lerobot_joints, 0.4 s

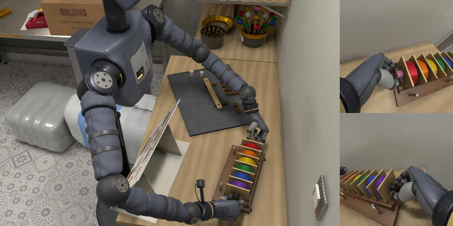R joints 53 55 -101 80 -121 -22 -111, 554 -211 66, 14 80 -58, 99 -6 16, 12, tips 14 27 124, 16 65 125, 6 43 72, -10 41 64, -21 40 57. L joints 35 32 -53 79 69 -38 40, 572 66 67, -19 -71 -68, -98 6 21, 10, tips 15 -29 124, 15 -64 125, 6 -44 72, -10 -40 64, -21 -39 58. Torso joints 845. Base. Camera 595 -914 1170, -27 67 -69, 94 33 -4
{"right_j1.pos": 53.0, "right_j2.pos": 54.6, "right_j3.pos": -101.1, "right_j4.pos": 80.3, "right_j5.pos": -121.5, "right_j6.pos": -22.1, "right_j7.pos": -111.0, "right_grip.pos": 12, "right_thumb_x.pos": 14.3, "right_thumb_y.pos": 27.5, "right_thumb_z.pos": 124.0, "right_index_x.pos": 15.6, "right_index_y.pos": 64.6, "right_index_z.pos": 124.7, "right_middle_x.pos": 6.3, "right_middle_y.pos": 43.5, "right_middle_z.pos": 71.6, "right_ring_x.pos": -9.5, "right_ring_y.pos": 40.6, "right_ring_z.pos": 63.6, "right_little_x.pos": -20.9, "right_little_y.pos": 39.5, "right_little_z.pos": 57.3, "left_j1.pos": 35.2, "left_j2.pos": 31.8, "left_j3.pos": -53.5, "left_j4.pos": 79.1, "left_j5.pos": 69.0, "left_j6.pos": -38.0, "left_j7.pos": 40.1, "left_grip.pos": 11, "left_thumb_x.pos": 15.4, "left_thumb_y.pos": -28.6, "left_thumb_z.pos": 124.2, "left_index_x.pos": 15.3, "left_index_y.pos": -64.3, "left_index_z.pos": 125.3, "left_middle_x.pos": 6.4, "left_middle_y.pos": -43.7, "left_middle_z.pos": 72.1, "left_ring_x.pos": -9.6, "left_ring_y.pos": -40.0, "left_ring_z.pos": 63.9, "left_little_x.pos": -20.9, "left_little_y.pos": -39.1, "left_little_z.pos": 57.8, "t1.pos": 844.9, "forward.pos": 0.0, "left.pos": 0.0, "turn_left.pos": 0.0}

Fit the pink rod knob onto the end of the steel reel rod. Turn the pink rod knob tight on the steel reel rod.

{"right_j1.pos": 70.2, "right_j2.pos": 51.3, "right_j3.pos": -121.7, "right_j4.pos": 79.2, "right_j5.pos": -130.3, "right_j6.pos": -18.9, "right_j7.pos": -82.1, "right_grip.pos": 0, "right_thumb_x.pos": 17.0, "right_thumb_y.pos": 49.9, "right_thumb_z.pos": 117.2, "right_index_x.pos": 18.3, "right_index_y.pos": 43.9, "right_index_z.pos": 117.3, "right_middle_x.pos": 6.4, "right_middle_y.pos": 43.5, "right_middle_z.pos": 67.0, "right_ring_x.pos": -10.0, "right_ring_y.pos": 40.6, "right_ring_z.pos": 59.4, "right_little_x.pos": -20.9, "right_little_y.pos": 39.5, "right_little_z.pos": 54.6, "left_j1.pos": 28.4, "left_j2.pos": 36.0, "left_j3.pos": -64.6, "left_j4.pos": 80.5, "left_j5.pos": 61.3, "left_j6.pos": 10.9, "left_j7.pos": 24.7, "left_grip.pos": 0, "left_thumb_x.pos": 16.7, "left_thumb_y.pos": -50.9, "left_thumb_z.pos": 117.1, "left_index_x.pos": 18.7, "left_index_y.pos": -41.3, "left_index_z.pos": 117.3, "left_middle_x.pos": 6.4, "left_middle_y.pos": -43.8, "left_middle_z.pos": 68.3, "left_ring_x.pos": -9.5, "left_ring_y.pos": -39.9, "left_ring_z.pos": 59.6, "left_little_x.pos": -20.2, "left_little_y.pos": -39.1, "left_little_z.pos": 54.0, "t1.pos": 844.9, "forward.pos": -0.1, "left.pos": 0.0, "turn_left.pos": 0.0}
